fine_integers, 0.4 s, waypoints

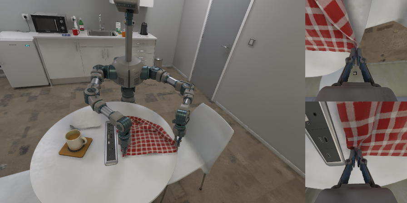R 673 -51 777, 5 0 -100, 0 100 0, 4. L 671 291 794, 20 0 -98, 0 100 0, 3. Base. Camera 1241 -56 1562, -79 20 -57, 18 98 10
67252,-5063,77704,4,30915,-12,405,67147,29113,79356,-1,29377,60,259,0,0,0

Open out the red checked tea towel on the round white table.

67150,-5063,76839,-6,30941,-43,3978,67153,29113,79359,0,29378,57,518,-2,-10,0
